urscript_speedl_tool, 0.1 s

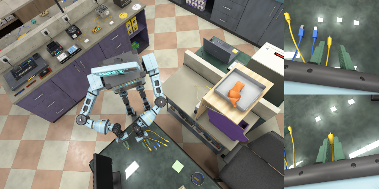R -368 1590 300, 31 74 -59, -89 1 -46, 12. L -190 1615 310, 35 73 -58, -85 0 -52, 34. Base. Camera 1677, -13 88 45, 99 14 0

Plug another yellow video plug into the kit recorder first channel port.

speedl(in_tool([0.000, 0.000, 0.000, 0.00, 0.00, 0.00]), a=5) # right
rq_move(254) # right
speedl(in_tool([-0.014, 0.002, 0.101, 0.18, -0.03, -0.29]), a=5) # left
rq_move(175) # left
set_base([0.000, 0.000, 0.00])
